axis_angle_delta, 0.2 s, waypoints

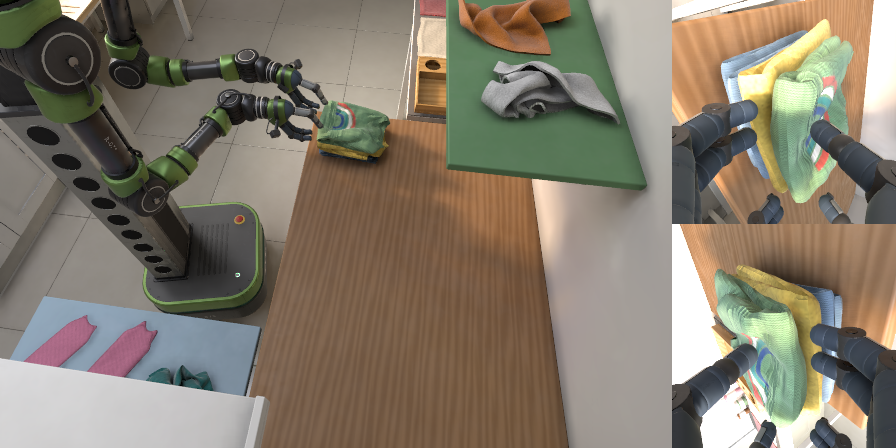R 502 17 902, 79 -7 -61, -59 16 -79, 39, tips 0 -29 146, 12 27 147, -12 27 147. L 527 122 902, 73 -30 -61, 49 -38 78, 39, tips 0 29 146, 12 -27 147, -12 -27 147. Base. Camera 488 -829 1766, 5 51 -86, 100 -10 0

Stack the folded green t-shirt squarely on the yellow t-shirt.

right position: -0.8 0.0 0.5; rotation: 0.72 0.69 0.00 0.7; gripper: 3.9; thumb: 0.0 0.0 0.0; index: 0.0 0.0 0.0; middle: 0.0 -0.1 0.0
left position: -0.7 0.4 0.5; rotation: 0.05 1.00 0.00 0.6; gripper: 3.9; thumb: 0.0 0.0 0.0; index: 0.0 0.0 0.0; middle: 0.0 0.0 0.0
base: 0.0 0.0 0.0
